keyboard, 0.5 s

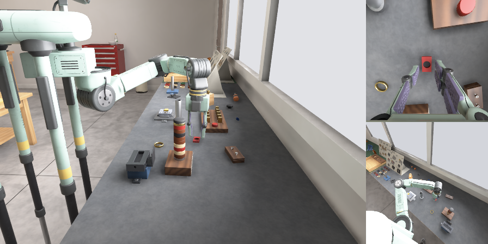R 55 377 876, 0 100 0, 98 0 -18, 37. Base. Camera 417, 0 36 93, 100 0 0

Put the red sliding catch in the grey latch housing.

> f15 w4 x1
